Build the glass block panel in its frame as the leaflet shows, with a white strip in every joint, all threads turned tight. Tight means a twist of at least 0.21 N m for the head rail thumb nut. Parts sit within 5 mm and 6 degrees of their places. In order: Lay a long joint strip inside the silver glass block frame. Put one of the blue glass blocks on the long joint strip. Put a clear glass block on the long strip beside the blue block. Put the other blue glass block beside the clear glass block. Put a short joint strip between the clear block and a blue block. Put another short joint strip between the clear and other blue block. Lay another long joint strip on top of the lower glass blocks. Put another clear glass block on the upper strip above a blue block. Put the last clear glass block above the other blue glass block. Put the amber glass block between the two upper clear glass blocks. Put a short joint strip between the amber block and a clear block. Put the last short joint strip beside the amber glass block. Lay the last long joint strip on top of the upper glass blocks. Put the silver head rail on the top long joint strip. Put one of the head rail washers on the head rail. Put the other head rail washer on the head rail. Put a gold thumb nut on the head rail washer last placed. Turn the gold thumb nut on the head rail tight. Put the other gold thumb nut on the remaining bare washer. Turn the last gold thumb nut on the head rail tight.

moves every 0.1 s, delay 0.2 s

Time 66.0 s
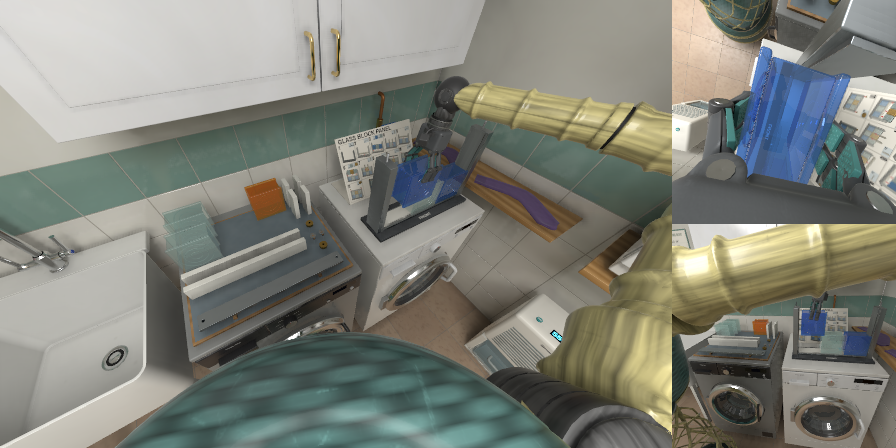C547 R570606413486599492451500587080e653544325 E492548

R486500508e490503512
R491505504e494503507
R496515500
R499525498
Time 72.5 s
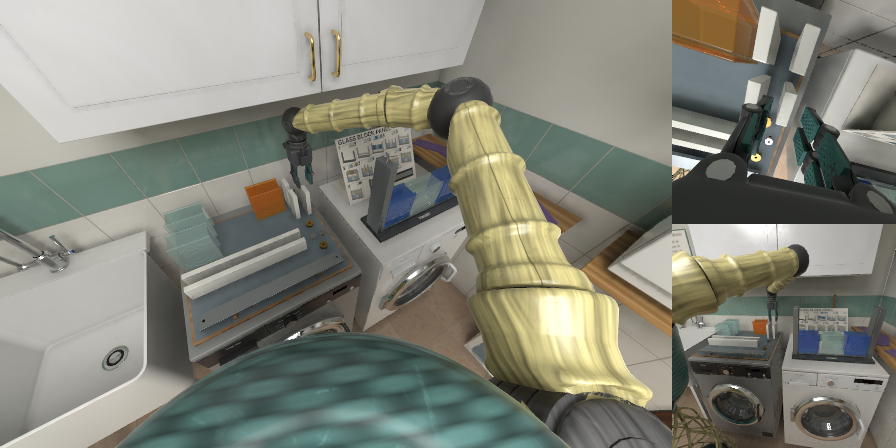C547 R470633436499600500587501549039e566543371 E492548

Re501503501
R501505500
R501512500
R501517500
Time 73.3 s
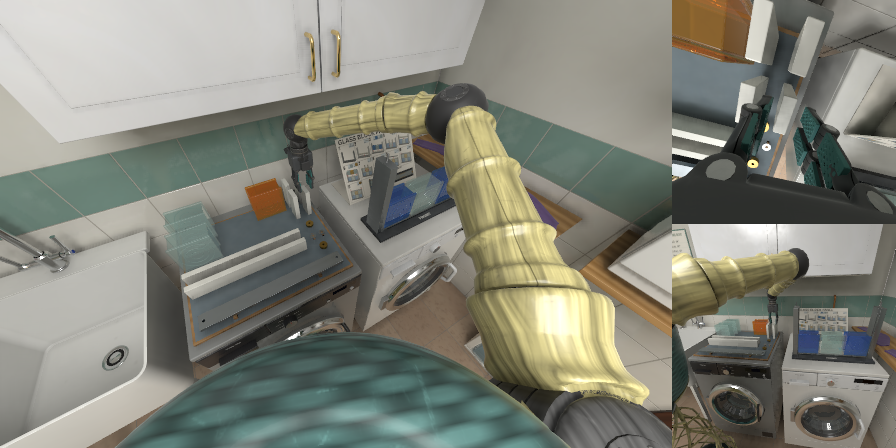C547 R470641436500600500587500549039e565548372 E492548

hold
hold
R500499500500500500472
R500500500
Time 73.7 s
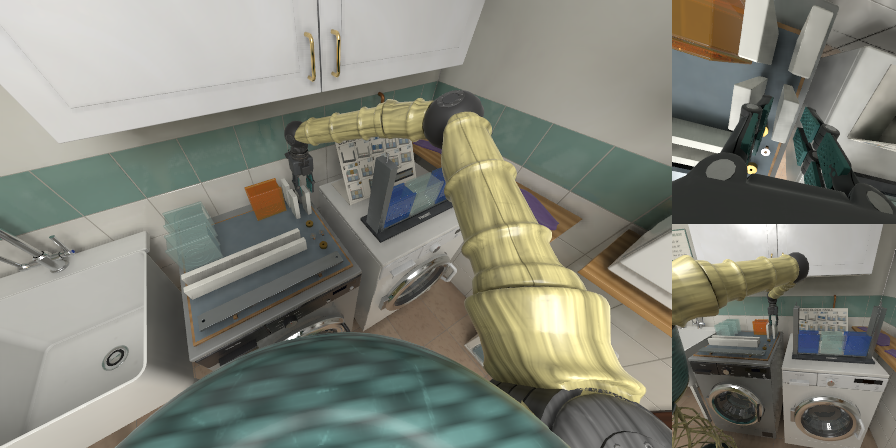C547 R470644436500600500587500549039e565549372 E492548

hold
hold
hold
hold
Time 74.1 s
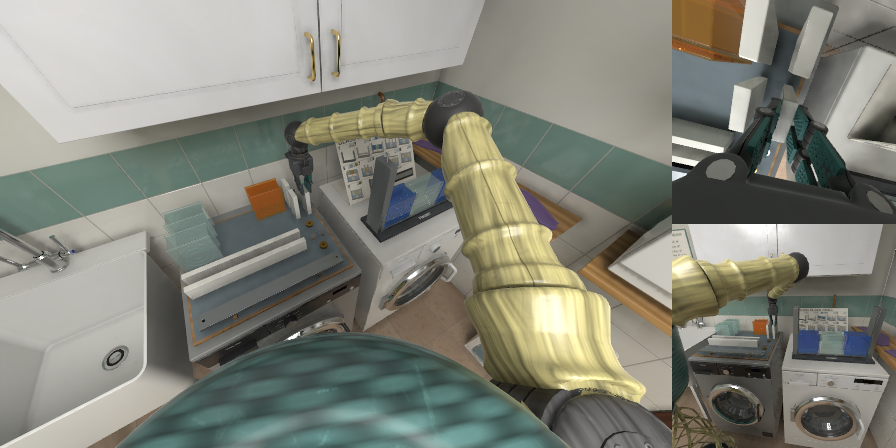C547 R470644436499600500587500549019e565549372 E492548

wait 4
R501501500
hold
R501501501
hold
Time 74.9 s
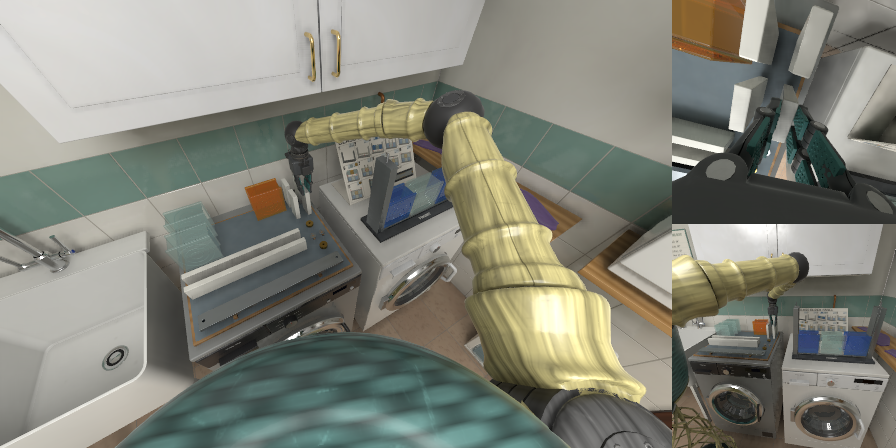C547 R470644436499600500587501549019e566549372 E492548

hold
R501494499
R502486498
R505479495
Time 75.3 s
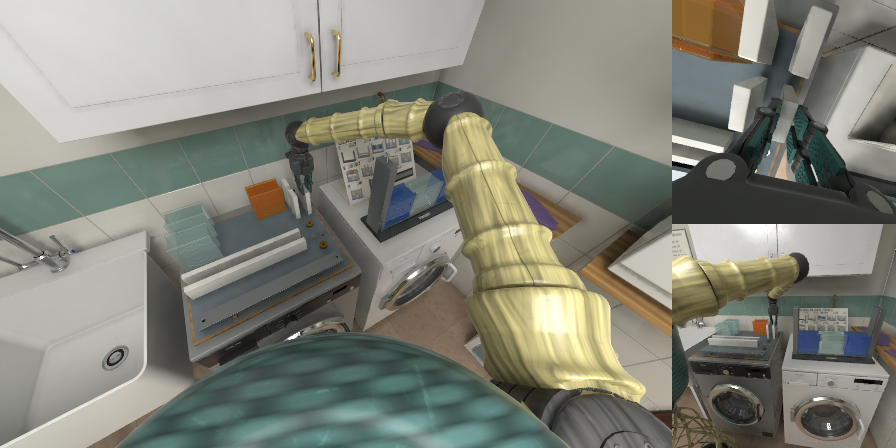C547 R470644436499600500587501549019e566548372 E492548

R511478489e519486495
R521481481e531485493
R531484474501500501500e541482490
R537487469e547481487
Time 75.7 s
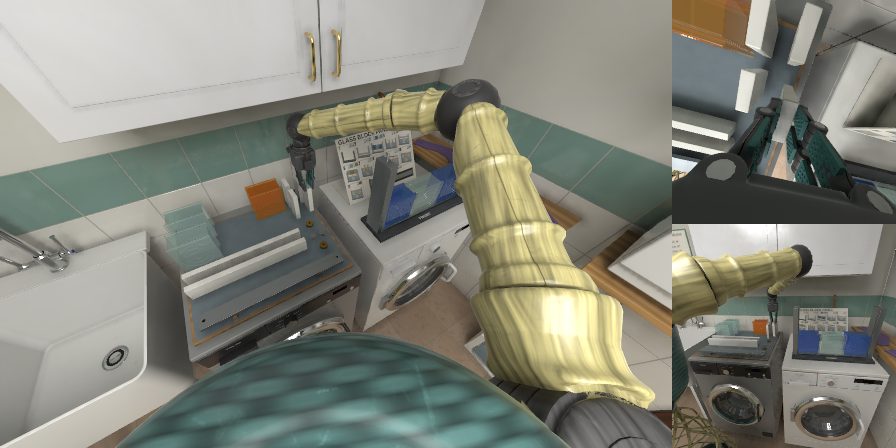C547 R476635431500600501587500549019e574542370 E492548

R539488466e547483485
R539488466e546485483
R539488466e546486481
R539485467e543487480
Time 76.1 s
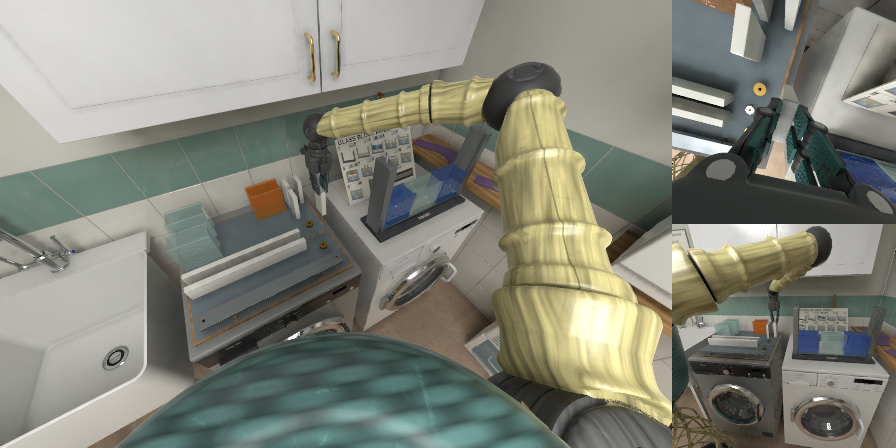C547 R492630417498600503587500549019e594534363 E492548

R539484467e545488477
R539484467e543490476
R539484467500500499500e542491474
R540484468e542492472
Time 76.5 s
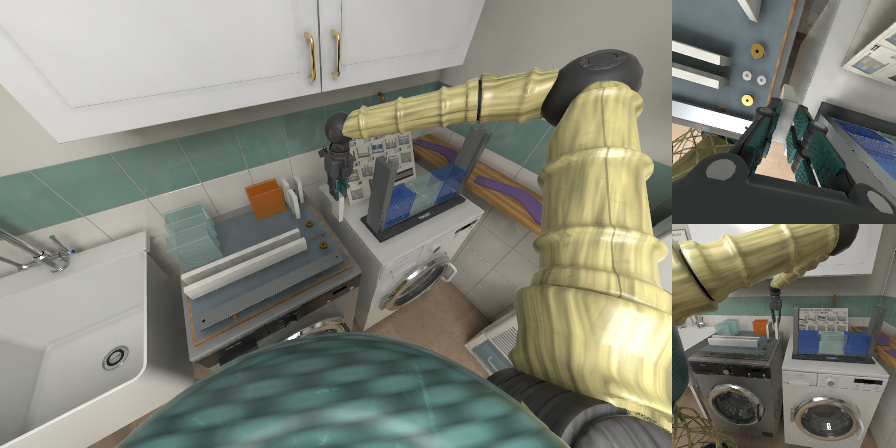C547 R509623403498600502587500549019e614529353 E492548

R541484469e543495470
R543483473e543498468
R544483478e542501466
R547483485e541504465
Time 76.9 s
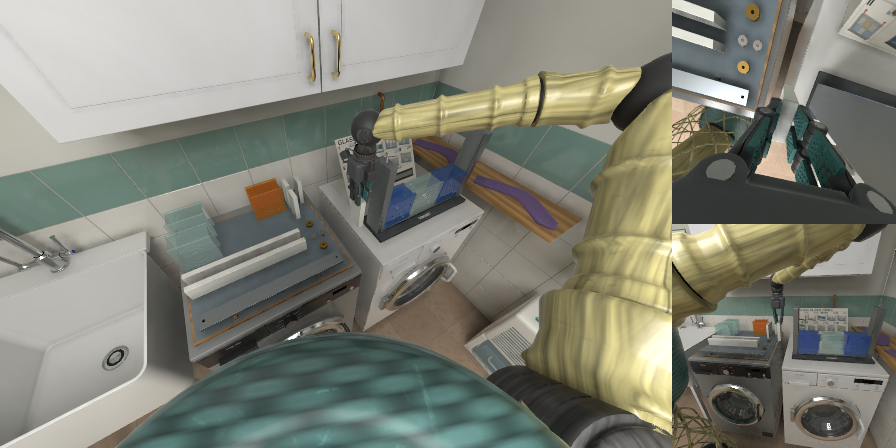C547 R527616390499600503587499549019e633526339 E492548

R548483492e539507465
R549482503e534508468
R548482514499500499500e527510474
R545484524e518509482
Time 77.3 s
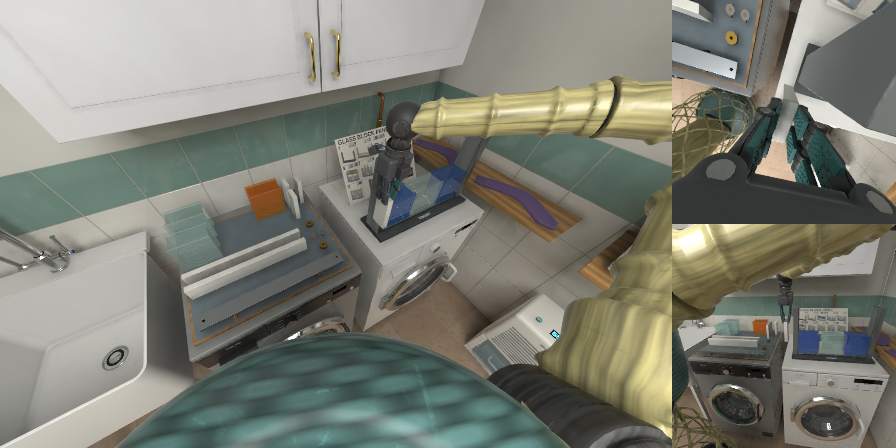C547 R547609386499600503587500549019e650529323 E492548

R541487529499500499500e512505487
R539488534499500499500e506503493
R539489536499500499500e503503497
R537492537e501502500
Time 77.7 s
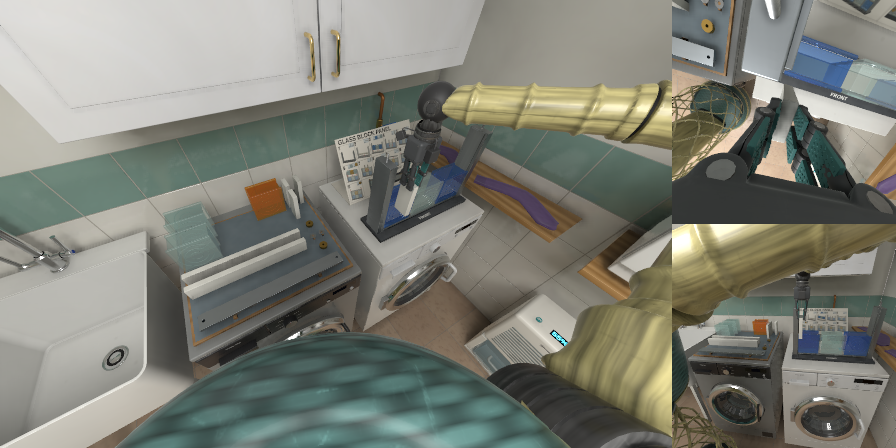C547 R566602397499600501587500549019e656532317 E492548

R537494539e499503503
R536496540e497503506
R536498540e495502508
R535499540e493502510
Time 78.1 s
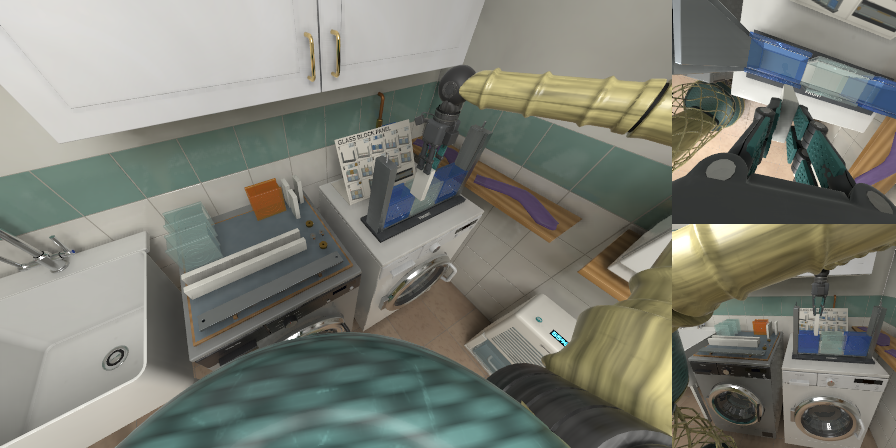C547 R582599414499600500587501549019e656534318 E492548

R535499540e491502512
R534501541e488502516
R533502540e487502517
R530503536e487503517
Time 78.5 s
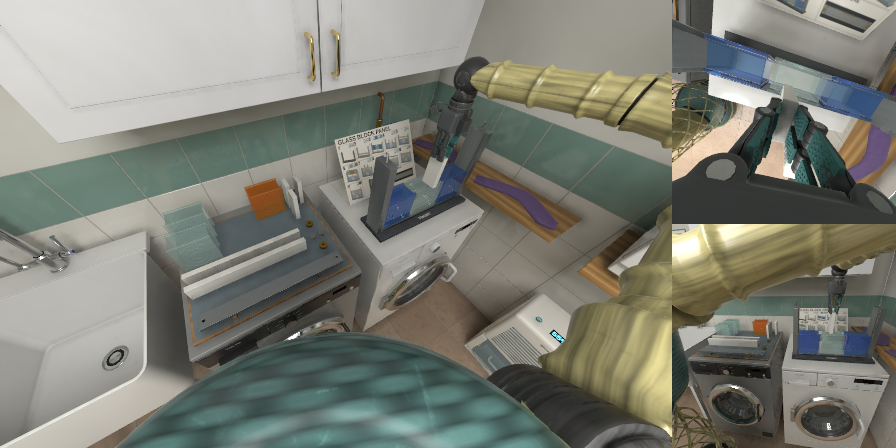C547 R598599431499600500587501549019e652535323 E492548

R525504531501500499500e487504516
R519504523e490505513
R513503516
R506501508
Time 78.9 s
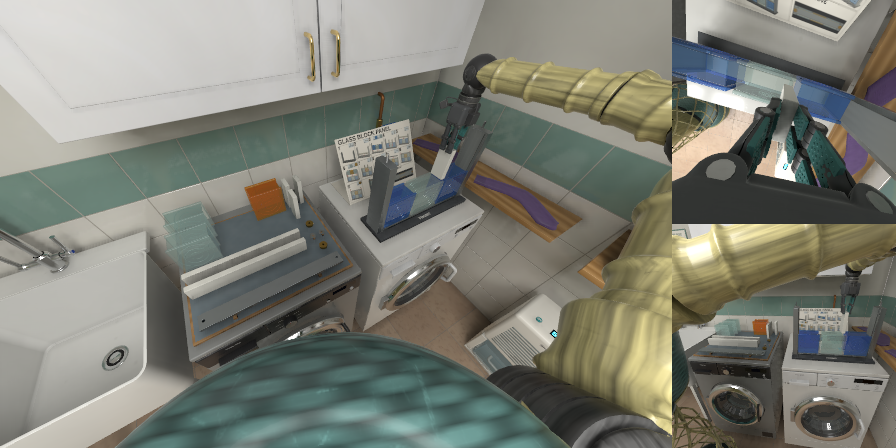C547 R609601444499600500587501549019e647536329 E492548

hold
hold
R499499500
R499500500
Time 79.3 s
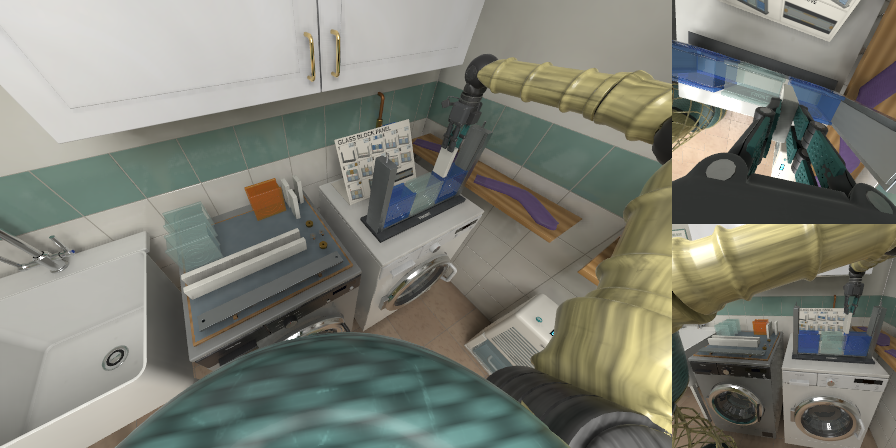C547 R611601446499600501587500549019e646537331 E492548

R499505499
R498509499
R498510499
R499509499
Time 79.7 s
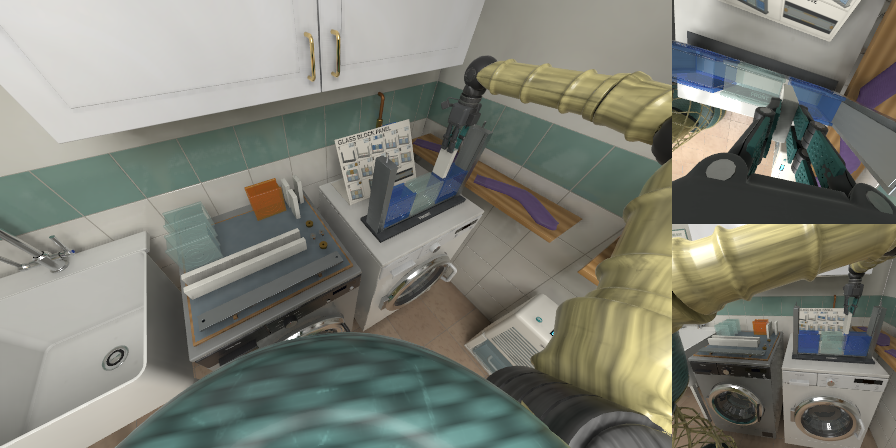C547 R611604446499600500587500549019e646537331 E492548

R499505499
hold
R500503500
hold
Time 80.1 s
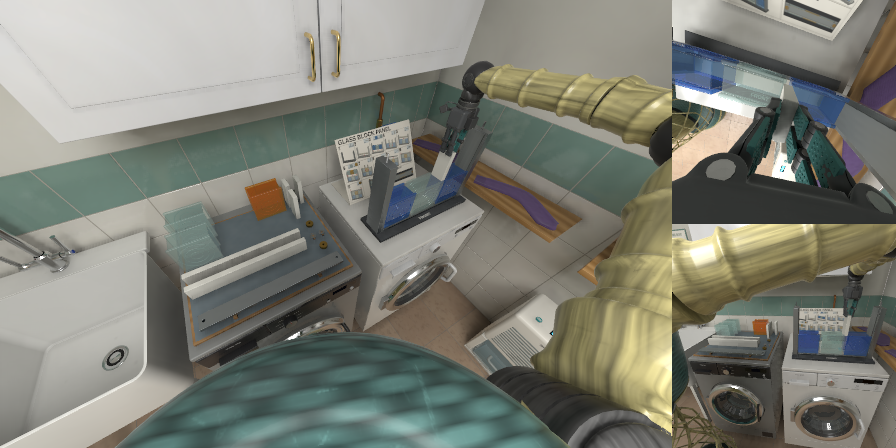C547 R611606446499600500587500549019e646538331 E492548

R500504500
R500512500
R500519500
R499526500
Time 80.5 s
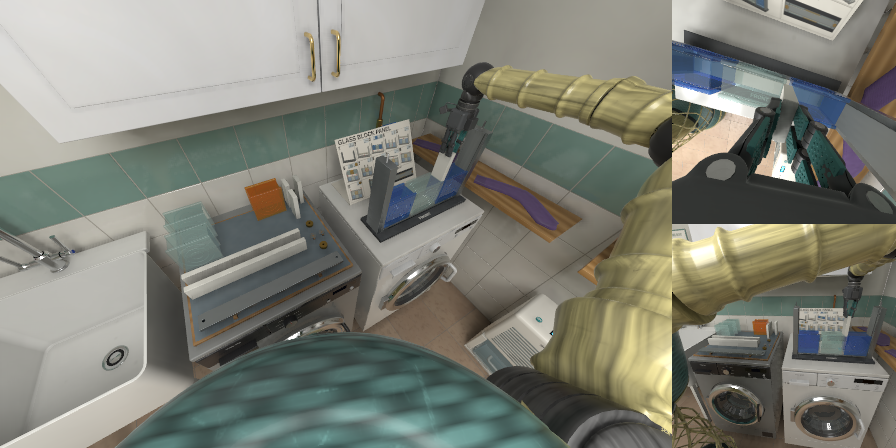C547 R611608446499600500587501549019e646538331 E492548

R499530500e501512503
R499532499e501513504
R500532499e501513504
R500528500e500510503
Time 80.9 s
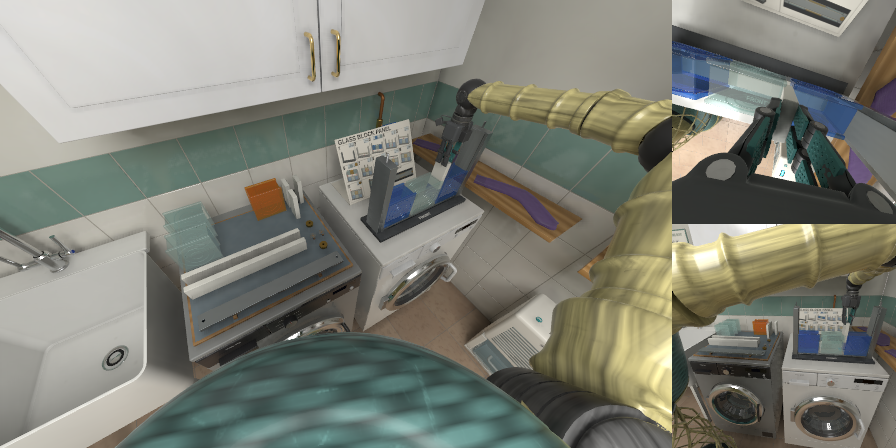C547 R611619446499600500587500549019e646541332 E492548

R499524499e500510503
R499517499
R499512499500500499511
R499505500
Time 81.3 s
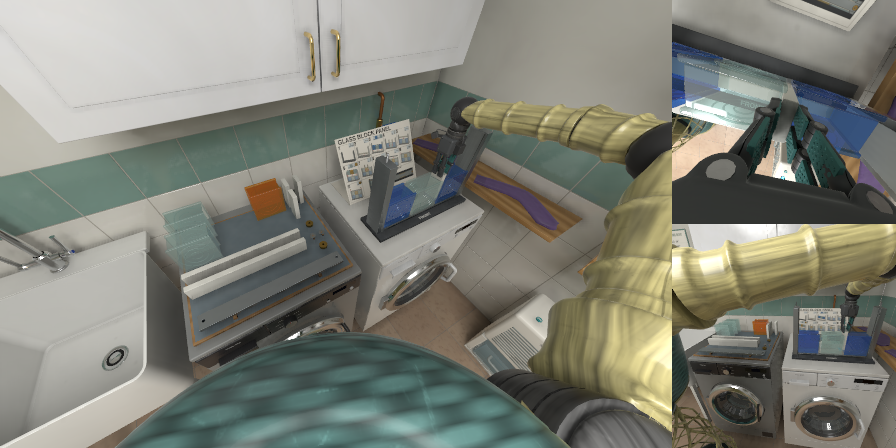C547 R611632446499600500587501549019e646547334 E492548

hold
hold
hold
hold
hold
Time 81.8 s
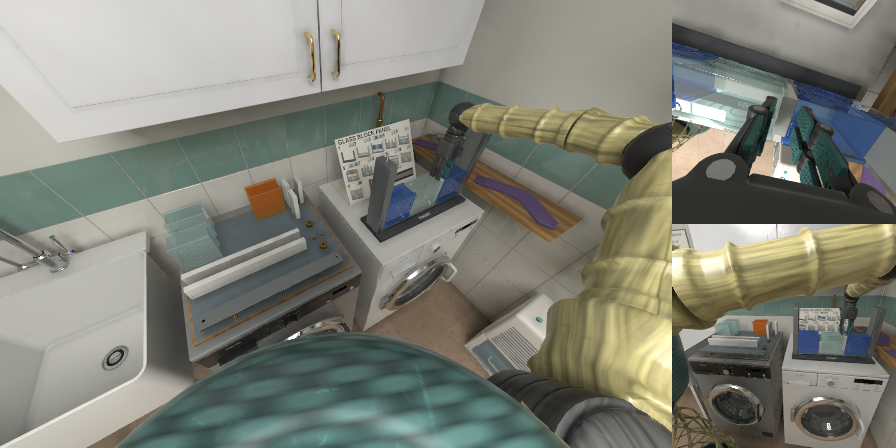C547 R611633446500600500587500549030e646547334 E492548

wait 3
R499499499
hold
hold
R499492498
R497485497
R493482491
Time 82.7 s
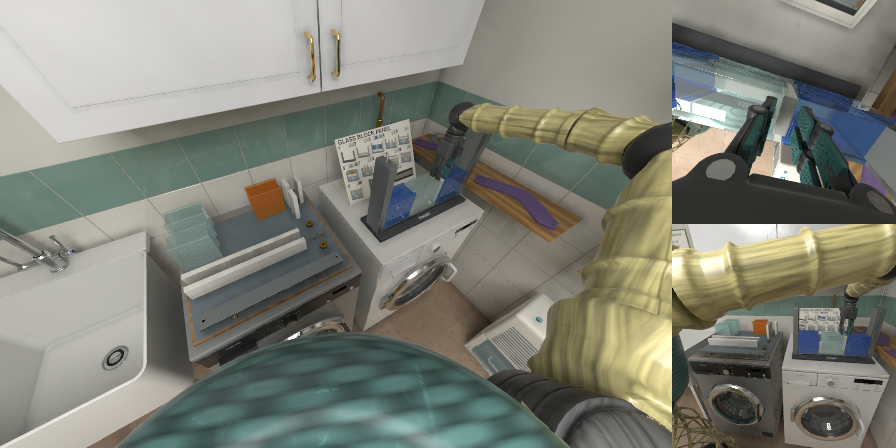C547 R611632446500600500587500549030e646547334 E492548

R488483483
R480488473e515496482
R473494463501500501500
R470499457
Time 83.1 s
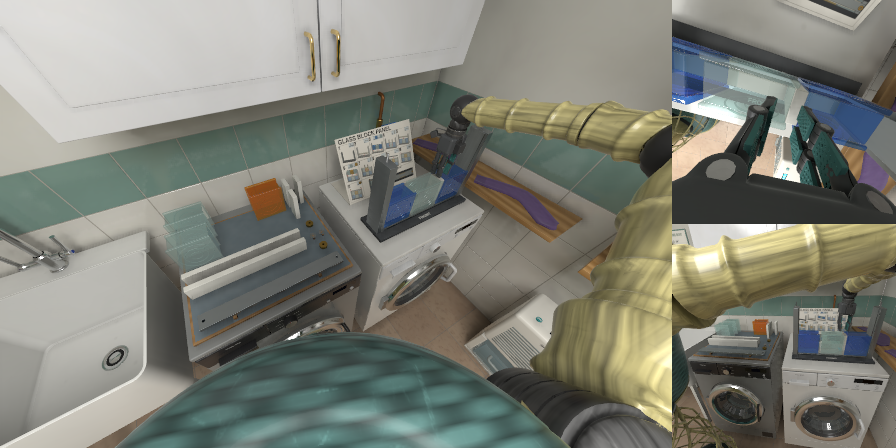C547 R607626441500600501587500549030e648544331 E492548

R468501455
R467502456500499500500
R466502455e512501485
R466501455500500501500e511504487
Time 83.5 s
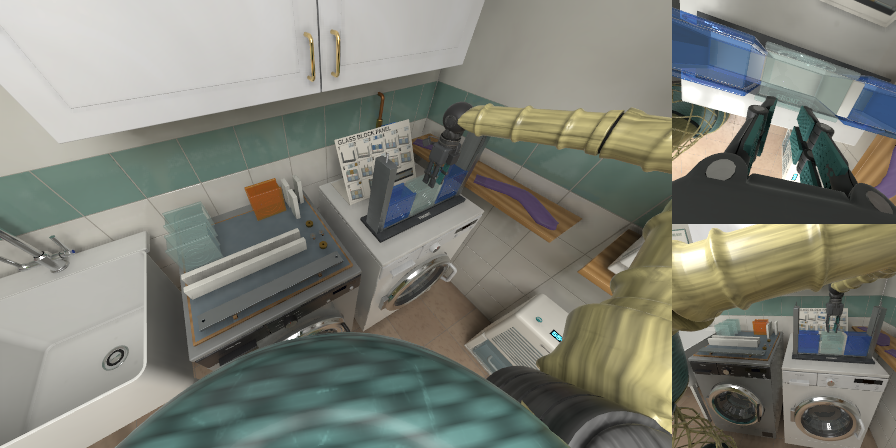C547 R592626420500600502587499549030e657542320 E492548

R466501455501500501500
R464501457501500501500
R462501458501500500500
R460502460501500500500e499498501
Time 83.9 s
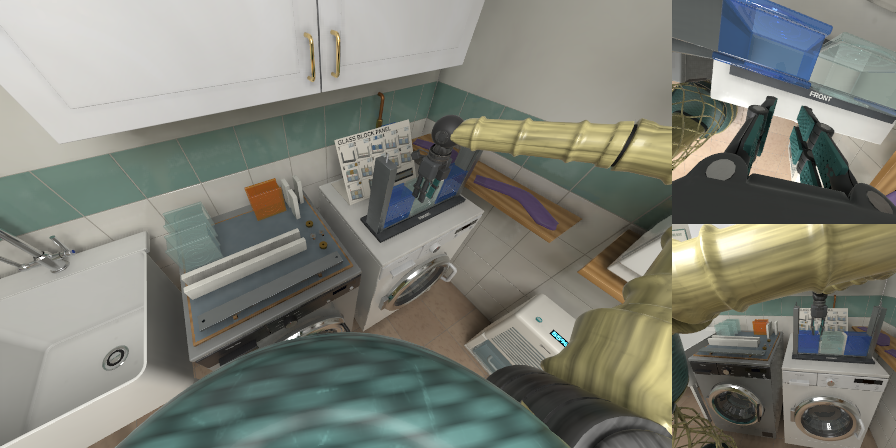C547 R577627402500600505587498549030e660543315 E492548

R459502463501500501500e495497506
R456502467501500500500e488492514
R452502472501500500510e479488522
R447503480500500500500e471486530
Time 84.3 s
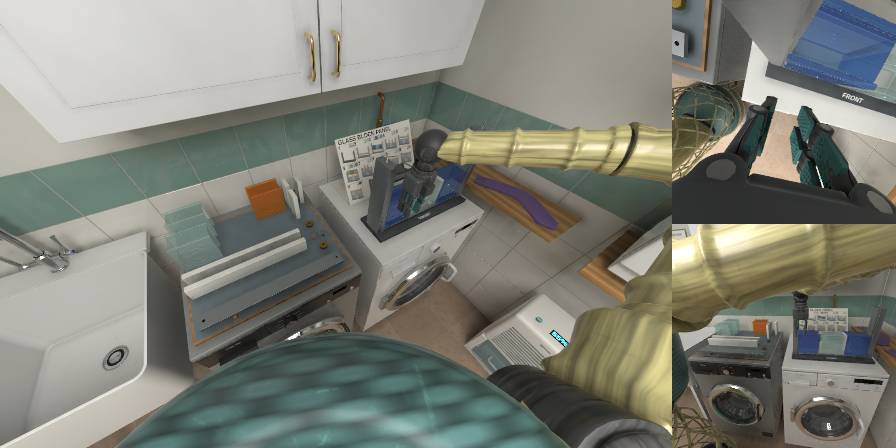C547 R560628386500600508587496549030e657540318 E492548

R446502489500500500500e462485536
R446502500e456486539
R446503510499500500500e452489540
R448503518498500500500e450494539
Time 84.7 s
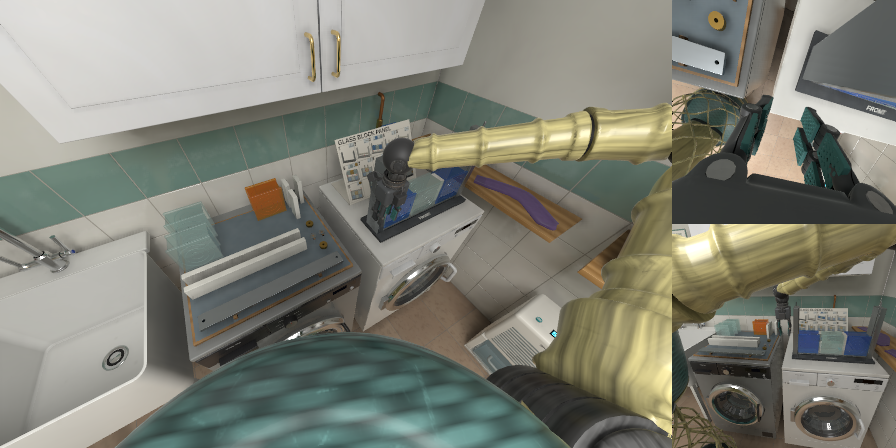C547 R540629380501600508587495549040e647535329 E492548

R450503524497500500500e453496535
R452502528497500501500e453501532
R454502531498500501500
R455503531498500501500
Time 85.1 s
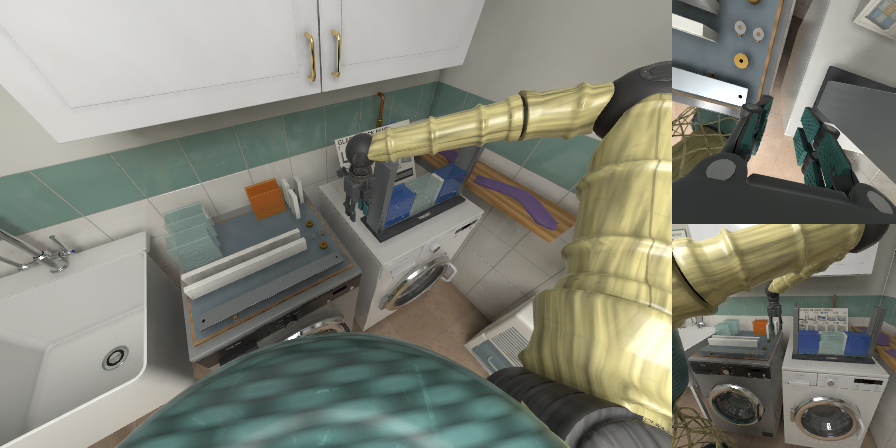C547 R515630390501600504587497549040e621532349 E492548

R454502531e454506524
R453503531500500501500e454509522
R453503531500500501500e453509520
R454503531e453510518
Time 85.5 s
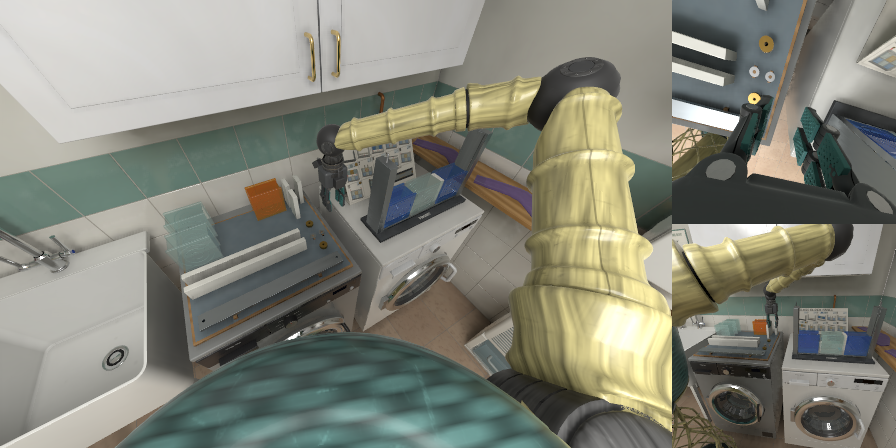C547 R495631404501600501587499549040e601534361 E492548

R455502531500500501500e453511516
R455503531e452512514
R455503531e451513512
R458502529e455513509
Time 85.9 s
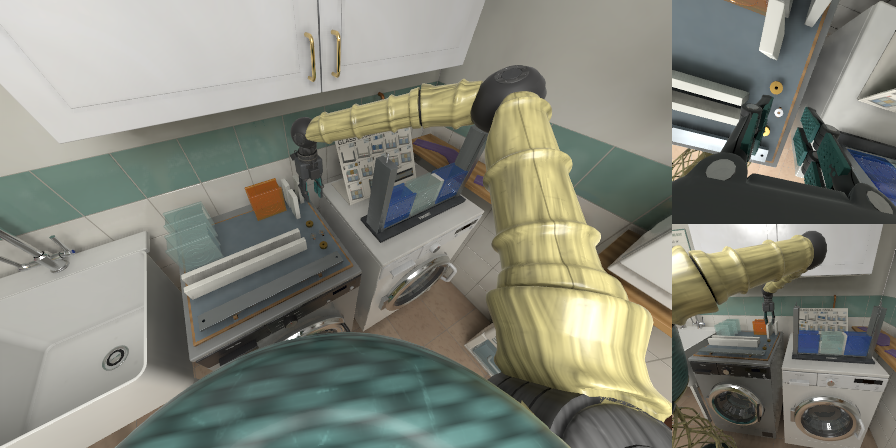C547 R475633417500600500587500549040e579539368 E492548

R464502525
R475502518
R484501512
R493500507
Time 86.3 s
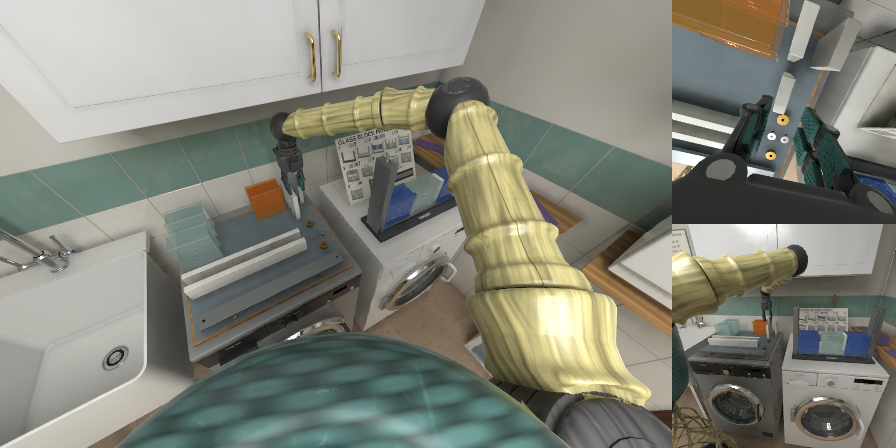C547 R460634427500600500587500549040e562543371 E492548

R498499503500500500500
hold
hold
hold
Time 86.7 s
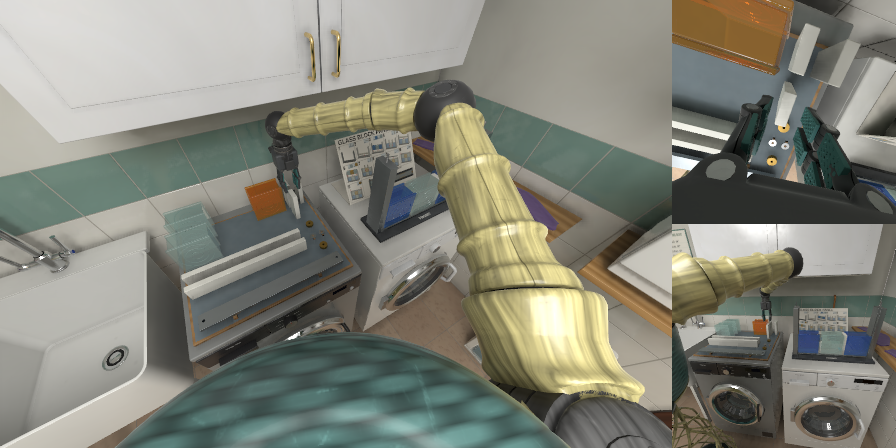C547 R458634429500600500587500549040e559544372 E492548

hold
R501500501
hold
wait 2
R500506500
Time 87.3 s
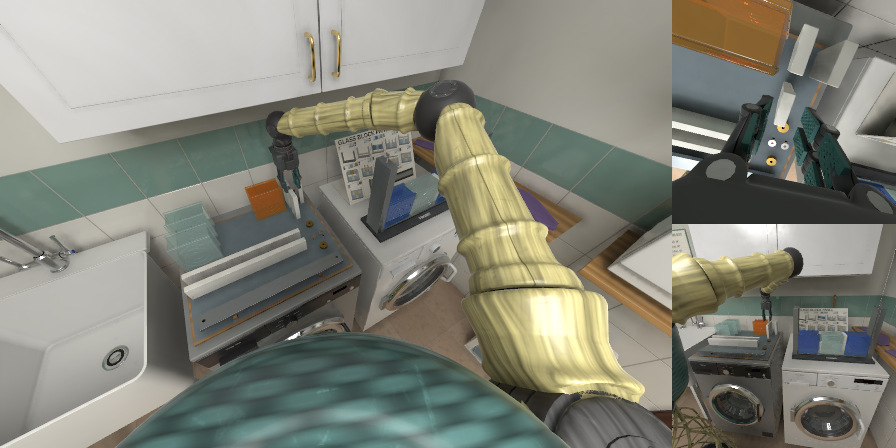C547 R458634430500600500587500549040e559544372 E492548

R500513500
R500519499e501512502
R500520500e501514502
R501517500
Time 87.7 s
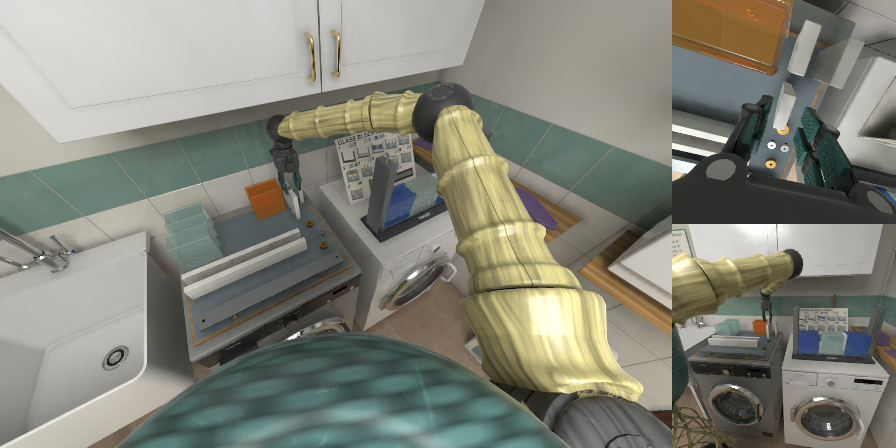C547 R458639430500600500587500549040e559547372 E492548

R500511500
R500506499
hold
hold
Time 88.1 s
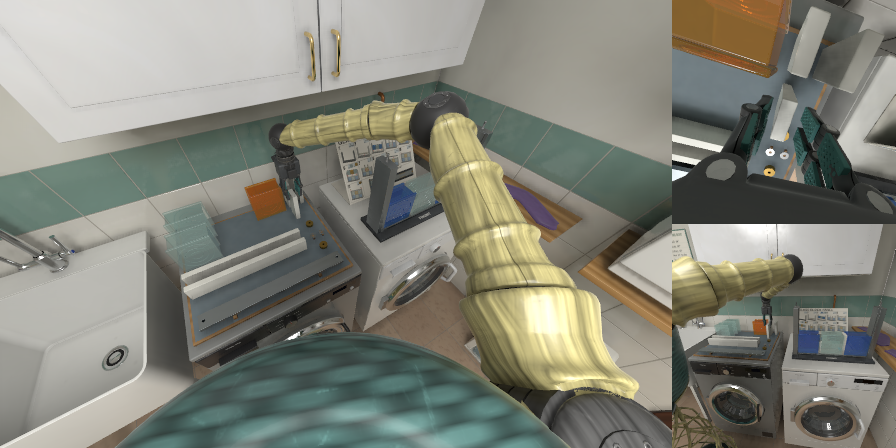C547 R458644430500600500587500549040e558550373 E492548

R499499500500500500472
hold
hold
hold
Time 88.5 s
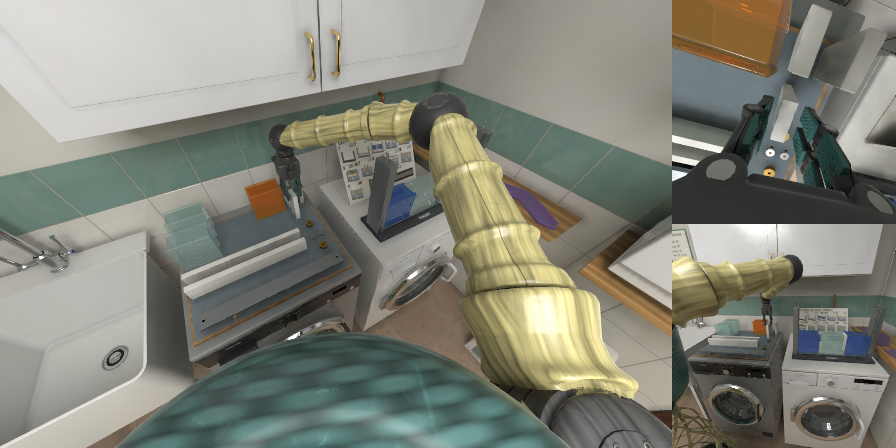C547 R458644430500600500587500549019e558550373 E492548

hold
R500500500500500500492
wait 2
R501492499
R503484499501500501500
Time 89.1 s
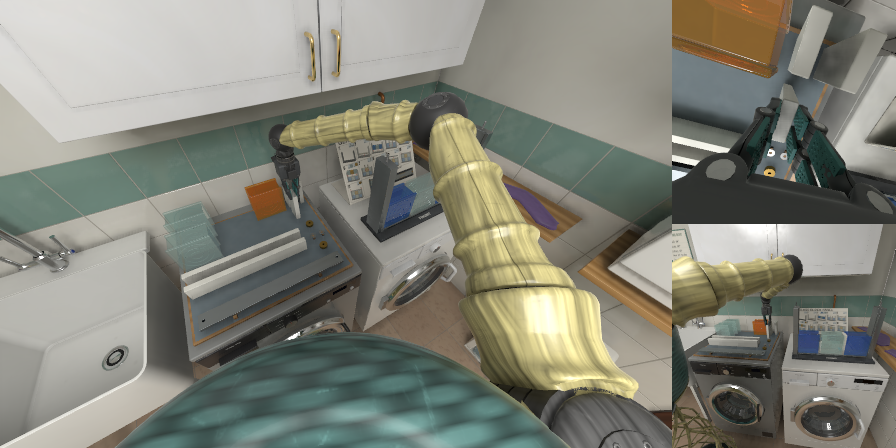C547 R458644430500600500587500549018e558550373 E492548

R507479498
R513480497502500502500e520487497
R524487496504500502500e533489496
R536494494505500503500e544489494
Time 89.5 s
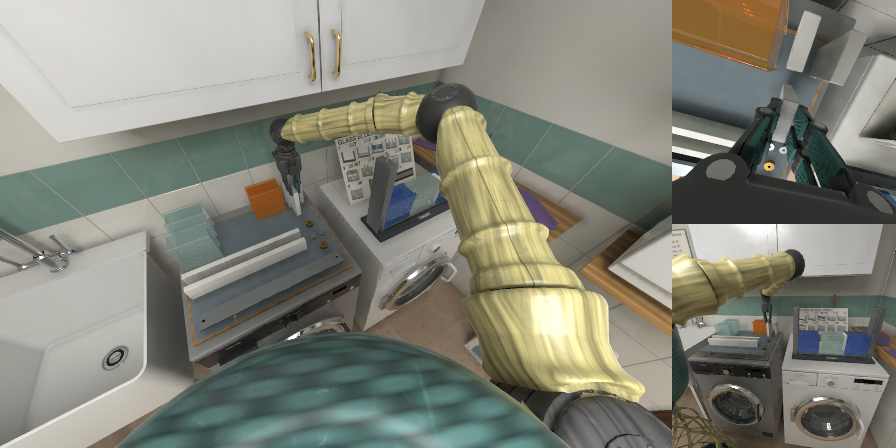C547 R461637429498600502587500549018e563544372 E492548

R546494493506500503500e551486490
R550489493507501502500e554484486
R550481494507501502500e554483483
R547475495506500503500e554483480
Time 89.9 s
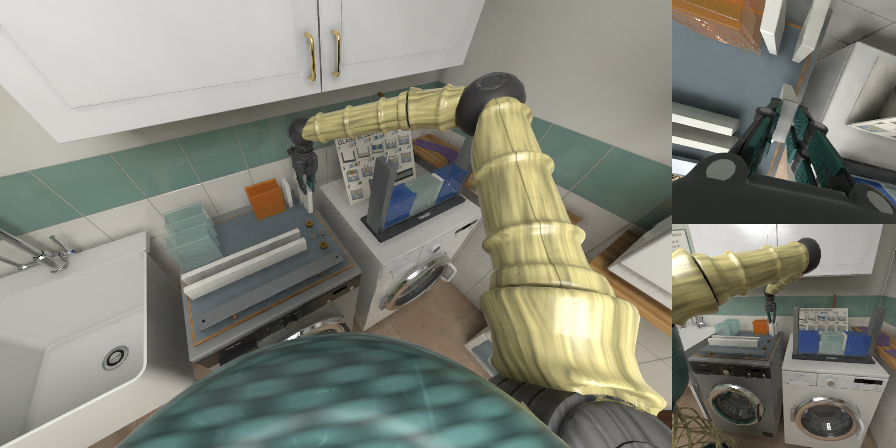C547 R480633426494599512587499548018e585538367 E492548

R544469497505500503500e551485478
R542466499504500503500e546487477
R540464502e541489478
R540462505500500501500e535490479
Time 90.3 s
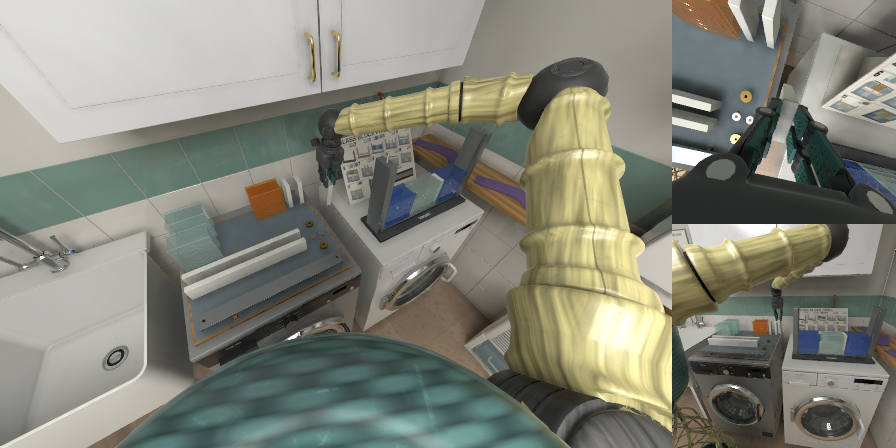C547 R500621425490597521588499548018e607531357 E492548

R540463509497500500500e529491481
R541467511495500499500e523496485
R544472513493500497500e519497487
R548477512492500496500e516496488
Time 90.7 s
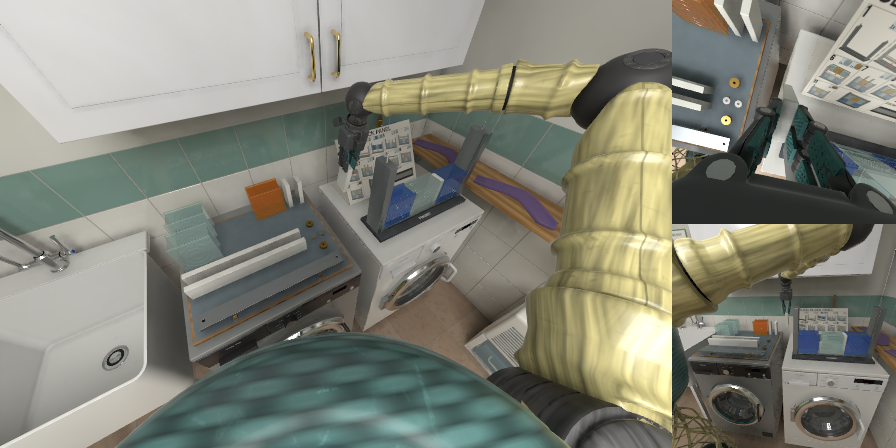C547 R518605428489598518587501549018e621528348 E492548

R550483510493500496500e516499489
R552488508494501495500e516500489
R554494504494501495500e518503488
R554499501495500496500e521505486
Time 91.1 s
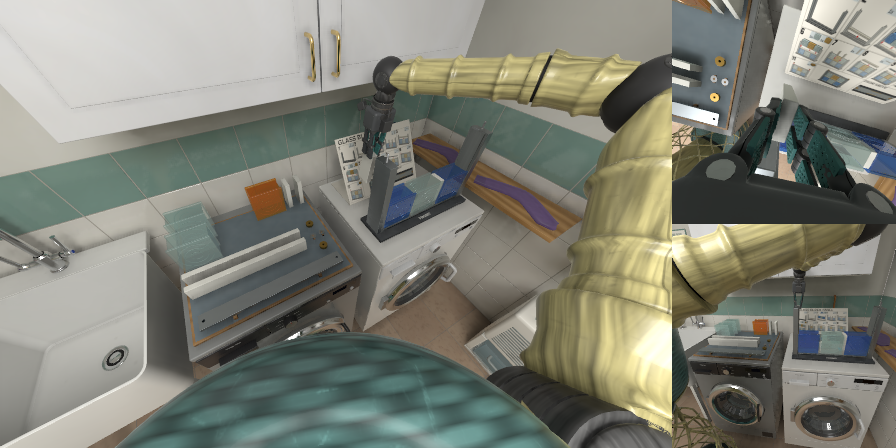C547 R540597432494600508588502548018e629528343 E492548

R554505497496500496500e524507484
R553507495497500497500e525508482
R548508494498499498500e524509482
R541508493498499498500e522510483
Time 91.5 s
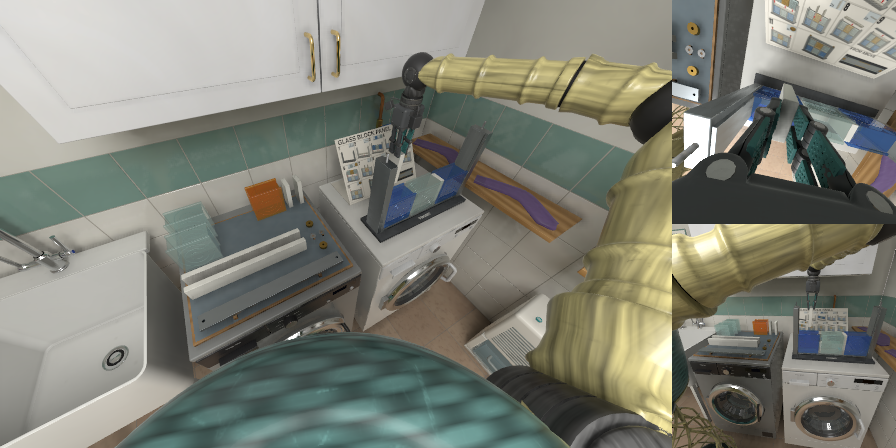C547 R563598430498600502588501548018e639531335 E492548

R530505495e516506487
R520504497
R509501498
R502500499
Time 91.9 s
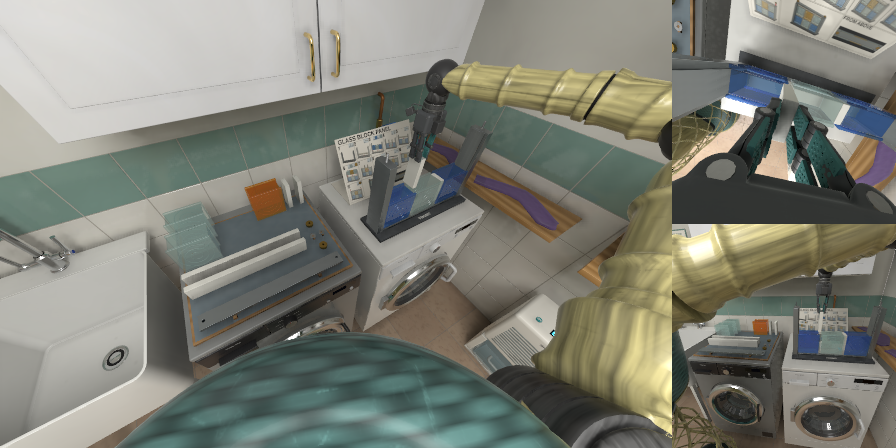C547 R578601428500600500587500549018e646534329 E492548

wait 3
R499499499
R498499499
R498499499
hold
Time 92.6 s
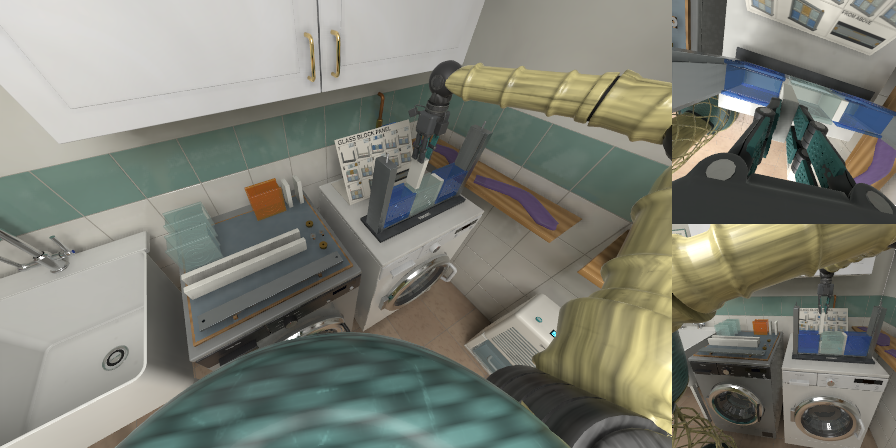C547 R579601428500600500587500549018e647534329 E492548

hold
hold
R500504499
R500510499
R500512500
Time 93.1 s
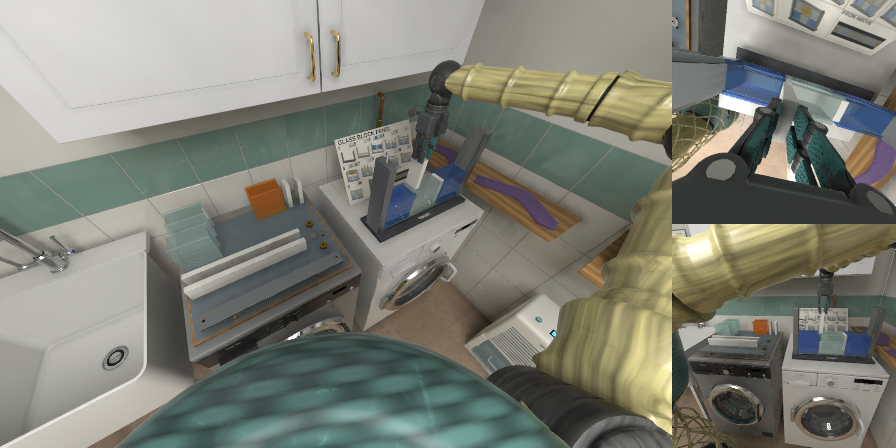C547 R579602428500600500587500549018e647534329 E492548

R499510500
hold
R499501499
hold
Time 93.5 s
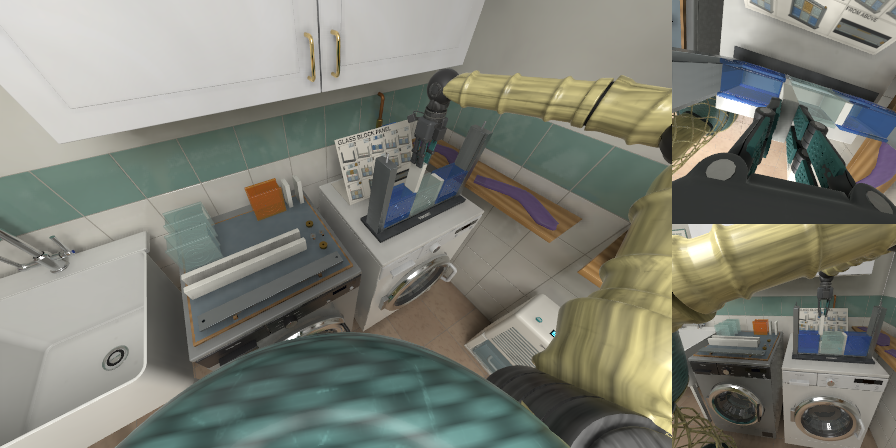C547 R579607428500600500587500549018e647535329 E492548

hold
R499509500
R499519500e501509502
R499527499e501511503
R500530500e501512503
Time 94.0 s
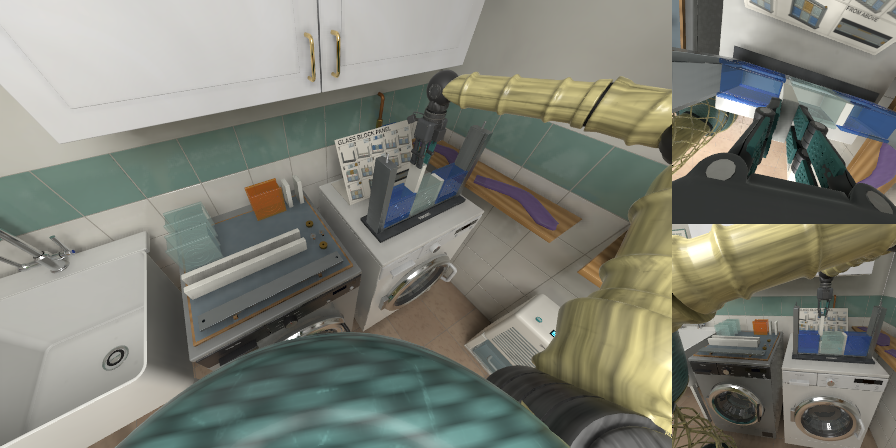C547 R579609428500600500587500549018e647537330 E492548

R500531500e500511504
R499531499e500511504
R499528499e500509503
R500523500e500510503
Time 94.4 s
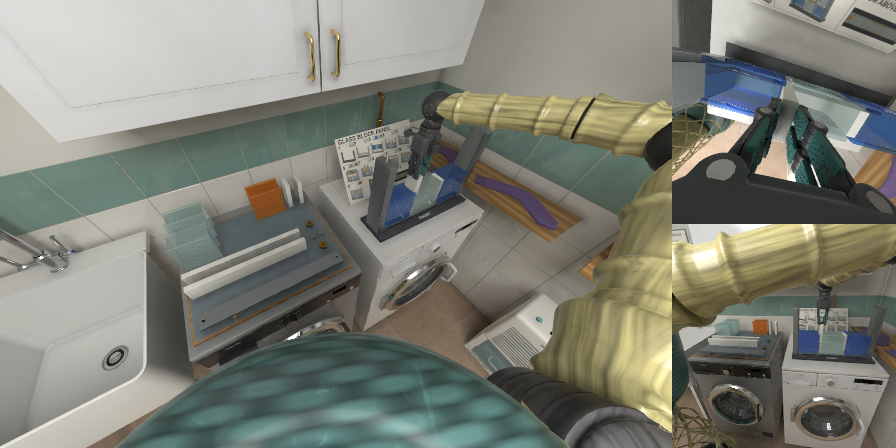C547 R579622428500600500587500549018e647542332 E492548

R499517500e500507502
R499512499500500500511
R499505499
hold
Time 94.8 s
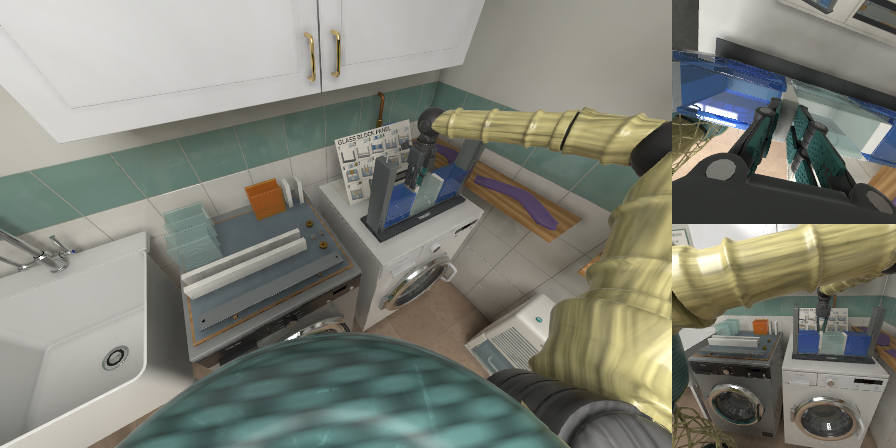C547 R578632428500600500587500549019e646545333 E492548

hold
hold
hold
hold
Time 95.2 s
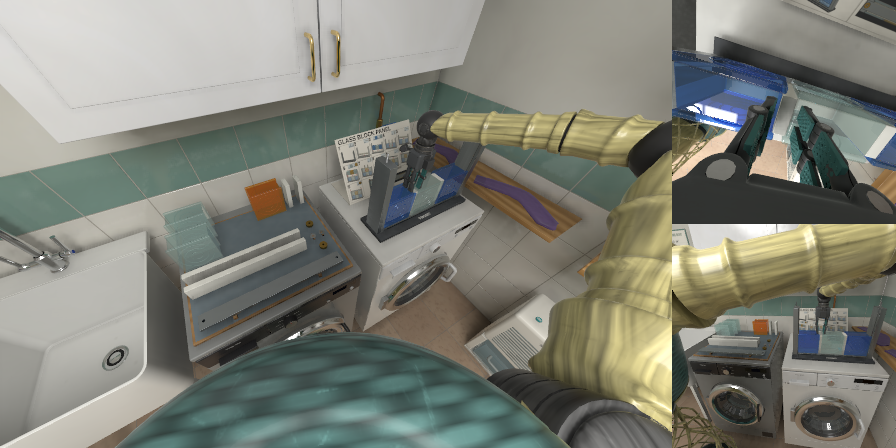C547 R579633428500600500587500549030e646545333 E492548

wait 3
R499494499
R499487497500499500500
R499484490501497500500
R498485482501496500500
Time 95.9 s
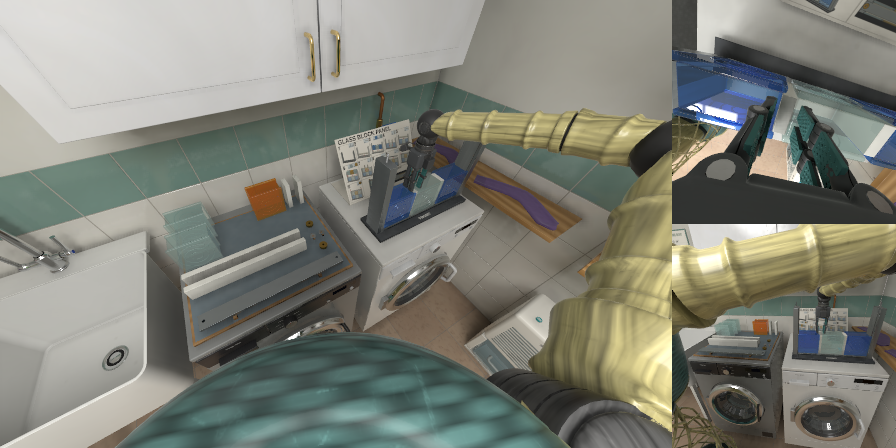C547 R578631427500600500587500549030e647544332 E492548

R497492470500493500500e515501484
R495498459500490500500e519505480
R493504452500488500500e520504477
R490506449500486500500e519506478
